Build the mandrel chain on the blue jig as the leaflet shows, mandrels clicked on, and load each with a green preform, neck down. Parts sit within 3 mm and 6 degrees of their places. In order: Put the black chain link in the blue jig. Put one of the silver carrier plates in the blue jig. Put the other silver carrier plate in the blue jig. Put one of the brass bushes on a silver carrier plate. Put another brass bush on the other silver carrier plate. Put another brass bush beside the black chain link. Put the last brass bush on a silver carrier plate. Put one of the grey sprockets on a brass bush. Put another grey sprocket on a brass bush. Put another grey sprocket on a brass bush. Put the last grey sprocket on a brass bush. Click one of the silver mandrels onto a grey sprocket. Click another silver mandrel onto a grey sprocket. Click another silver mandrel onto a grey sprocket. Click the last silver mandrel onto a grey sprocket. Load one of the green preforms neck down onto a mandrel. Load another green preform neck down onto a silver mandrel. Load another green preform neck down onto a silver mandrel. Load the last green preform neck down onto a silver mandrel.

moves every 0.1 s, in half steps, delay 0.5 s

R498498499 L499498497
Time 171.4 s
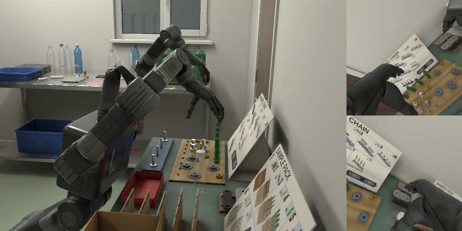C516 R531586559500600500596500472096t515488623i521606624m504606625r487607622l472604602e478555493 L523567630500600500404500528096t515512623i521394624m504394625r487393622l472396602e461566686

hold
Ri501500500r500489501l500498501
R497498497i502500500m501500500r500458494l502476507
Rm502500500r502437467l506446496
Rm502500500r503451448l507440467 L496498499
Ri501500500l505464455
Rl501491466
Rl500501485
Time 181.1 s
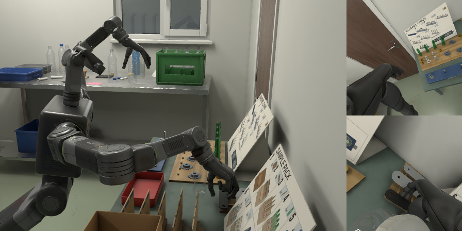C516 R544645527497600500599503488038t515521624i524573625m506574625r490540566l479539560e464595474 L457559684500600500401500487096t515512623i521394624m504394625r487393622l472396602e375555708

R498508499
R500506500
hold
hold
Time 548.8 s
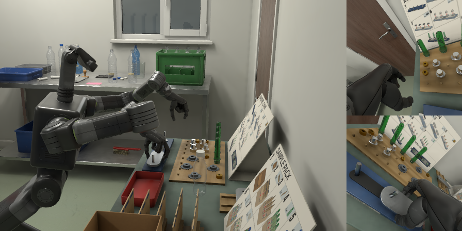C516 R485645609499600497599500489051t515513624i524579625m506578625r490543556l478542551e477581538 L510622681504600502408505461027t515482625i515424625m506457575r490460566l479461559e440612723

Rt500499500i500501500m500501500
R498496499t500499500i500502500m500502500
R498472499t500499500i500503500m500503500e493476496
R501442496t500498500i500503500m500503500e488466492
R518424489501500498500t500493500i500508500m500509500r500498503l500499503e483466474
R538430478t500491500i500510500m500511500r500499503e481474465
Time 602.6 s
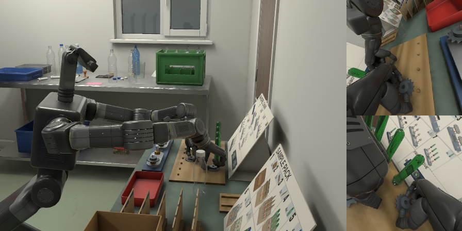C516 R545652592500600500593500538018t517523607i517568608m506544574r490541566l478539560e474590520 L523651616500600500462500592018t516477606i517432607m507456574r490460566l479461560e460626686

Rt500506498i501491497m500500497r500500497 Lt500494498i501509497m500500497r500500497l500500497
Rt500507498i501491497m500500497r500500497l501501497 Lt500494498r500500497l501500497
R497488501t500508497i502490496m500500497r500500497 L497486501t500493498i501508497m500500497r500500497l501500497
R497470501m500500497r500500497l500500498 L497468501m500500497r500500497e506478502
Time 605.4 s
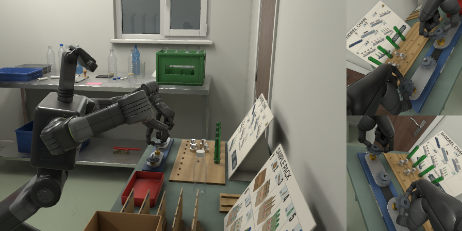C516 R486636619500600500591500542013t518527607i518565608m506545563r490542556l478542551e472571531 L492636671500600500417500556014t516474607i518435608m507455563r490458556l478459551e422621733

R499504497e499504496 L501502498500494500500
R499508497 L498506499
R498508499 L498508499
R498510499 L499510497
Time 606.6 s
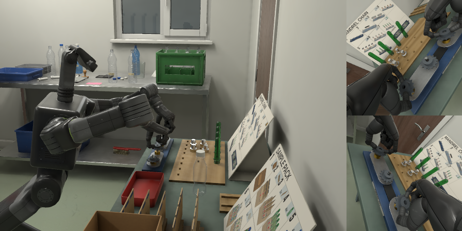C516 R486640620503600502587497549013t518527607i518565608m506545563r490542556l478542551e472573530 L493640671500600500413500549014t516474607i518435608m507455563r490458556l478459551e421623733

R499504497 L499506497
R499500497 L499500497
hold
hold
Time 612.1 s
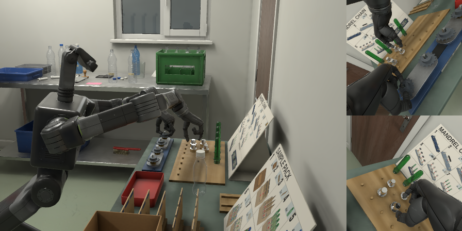C516 R526636642500600499598500522024t515520624i515573625m506544574r490540566l479539560e477578560 L493643671500600500413500549014t517474607i518435608m507455563r490457556l478459551e420624733

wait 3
L499500497t500496498i501505498
Lt499500500i500501500
Lt500501500i500499500
L499498497t500502500i500498500
L499480497t500503500i500498500
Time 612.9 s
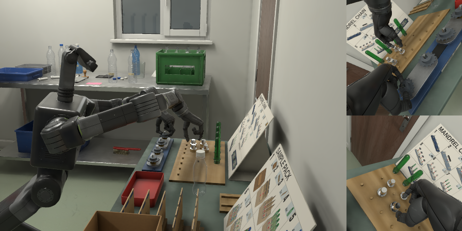C516 R526636641500600499598500522024t515520624i515573625m506544574r490540566l479539560e477578560 L493643671500600500413500549014t517474607i518435608m507455563r490457556l478459551e420624733

L501460496t500503500i500497500
L513450491t500506500i499493500m500501504r500501504l500500502
L527452487i499494499m500501506r500501503l500501503
L531458487t500502499m500500506r500502506l501502506
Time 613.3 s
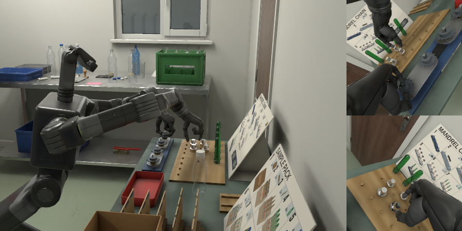C516 R526636641500600499598500522024t515520624i515573625m506544574r490540566l479539560e477578560 L493644671500600500413500549016t517475607i518433608m507455563r490457556l478459551e420624733

L527466487m500500506r500501504
L515478492m500501505l500500503
Lm500501504r500500502l500500502
Lr500500502l500500502
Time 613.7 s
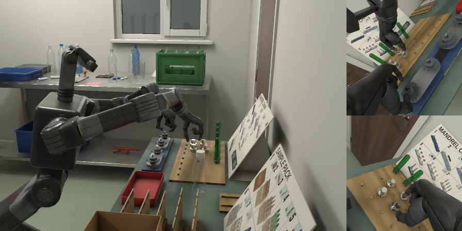C516 R526635641500600499598500522024t515520624i515573625m506544574r490540566l479539560e477578560 L495635670500600500413500549025t517481607i517426608m507456566r490458558l478459553e426622731

Lr500500502
L499498497r500500502
hold
hold
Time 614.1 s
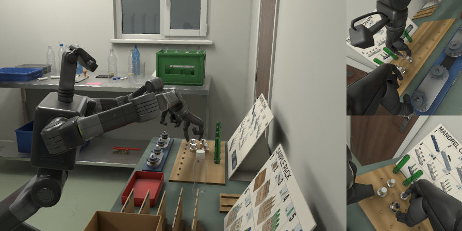C516 R526636641500600499598500522024t515520624i515573625m506544574r490540566l479539560e477578560 L499631668499600500413500549025t517481606i517425607m507457573r490459563l478460558e430620729

L499498496
hold
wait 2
Lt500501501i499499502
Lt500505509i498493511
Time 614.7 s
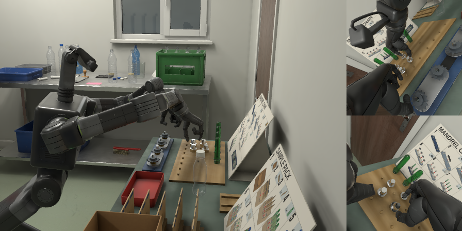C516 R526636642500600499598500522024t515520624i515573625m506544574r490540566l479539560e477578560 L499631668500600500413500549025t517481606i517425607m507457574r490459565l478461559e430620728

Lt503515516i498481516
Lt499524515i499476512
Lt499525507i501483505
Li501489500
Lt498507499
hold
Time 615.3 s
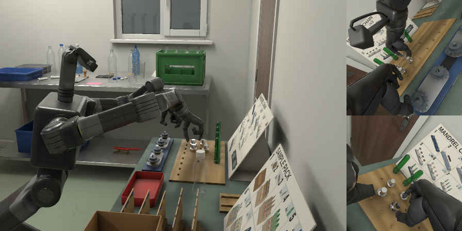C516 R526636641500600499598500522024t515520624i515573625m506544574r490540566l479539560e477578560 L500631668500600500413500549031t517484612i515419616m507457574r490459566l478461559e430620728

hold
hold
R498514499t500505500i500496500
R498532499
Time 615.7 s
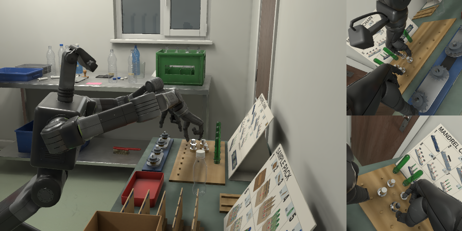C516 R526636641500600499598500522024t515520624i515573625m506544574r490540566l479539560e477578560 L500631668500600500413500549072t515512623i515394624m507457574r490459566l478461559e430620728

R498540499
R498532499t500504500i500497500
R499518497i500497500
Rt500503500i500496500
Rt500504500i500496500
Ri500496500
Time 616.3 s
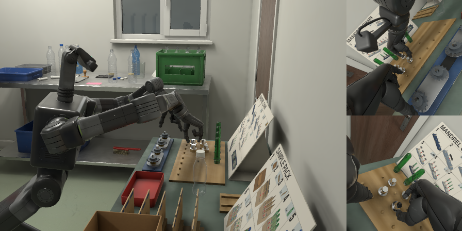C516 R526640642500600499598500522018t515524624i515570625m506544574r490540566l479539560e478581561 L500631668500600500413500549072t515512623i515394624m507457574r490459566l478461559e430620728

Rt500504500i500496500
Rt500504500i500496500
Rt499499500i500496500
Rt500503499i500497499l500500499
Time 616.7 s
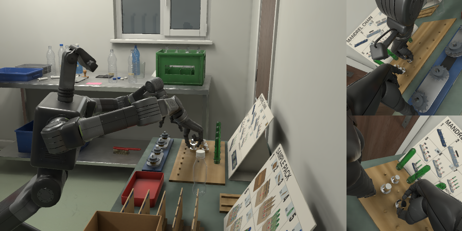C516 R526644642500600499598500522013t515527624i515567625m506544574r490540566l479539560e478582561 L500631668500600500413500549072t515512623i515394624m507457574r490459566l478461559e430620728

Rt501510497i502491497m500500497r500500497l500500498
R499496497t502517495i503486495l501500497
R499478497t501517495i502486495m500500497r500500497
R493460496t501517495i501485495m500500497r500500497l501501497
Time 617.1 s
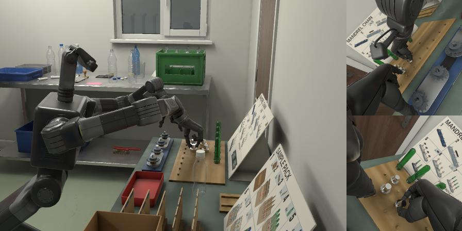C516 R526644642500600499598500522008t515530625i515563626m506544574r490540566l479539560e478582561 L500631668500600500413500549072t515512623i515394624m507457574r490459566l478461559e430620728

R466452481i502485495m500500497r500500497e491464476
R435458465t502516495m500500497r500500497l500500498e488456457 Le500500500
R416458453m500500497r500500497l500500498e484450445
R410458451e482456442
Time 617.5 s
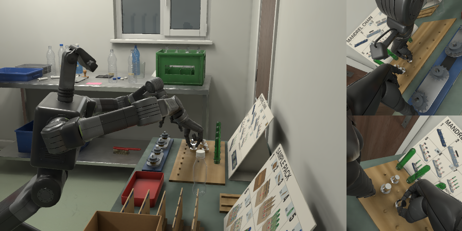C516 R526643642500600499598500522006t515532624i516562625m506544571r490540563l479539557e478582561 L500631668500600500413500549072t515512623i515394624m507457574r490459566l478461559e430620728

R408456451m500500497r500501497l500501498
R407458450
R407462448m500500497l500501498
R410468451
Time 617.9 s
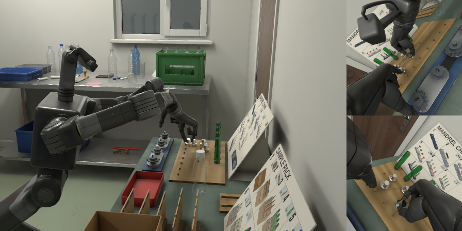C516 R516634636500600500598500522006t515532624i516562625m507544567r490540560l479540554e476573553 L499631668500600500413500549072t515512623i515394624m507457574r490459566l478461559e430620728

R424494460t503516495m500501498r500501499l500501499
R446522471
R471524485
R490510493r499502500
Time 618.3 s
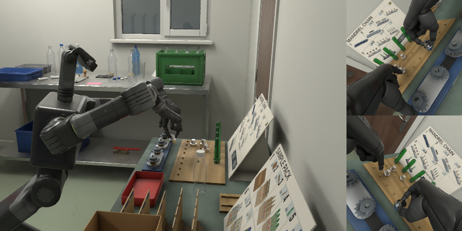C516 R499627627501600500598499522006t515532624i516562625m507544565r490541557l478541552e472567544 L499631668500600500413500549072t515512623i515394624m507457574r490459566l478461559e430620728

hold
hold
hold
R498498499
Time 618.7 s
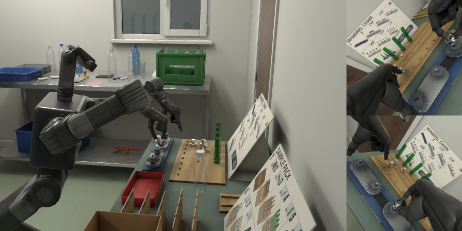C516 R486628620500600500598500522006t516532624i516562625m507545562r490542556l478542551e469564537 L499631668500600500413500549072t515512623i515394624m507457574r490459566l478461559e430620728

R498500499
R498504499
R497506497
R497508497
R499508497
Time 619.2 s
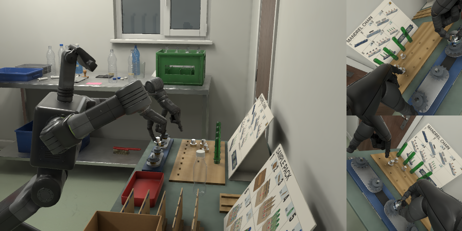C516 R486628620500600499598500522006t516532624i516562625m507545562r490543556l478542551e469564537 L500631668500600500413500549072t515512623i515394624m507457574r490459566l478461559e430620728

R499510497
R499510497e499498504
R498506499e499498502
hold
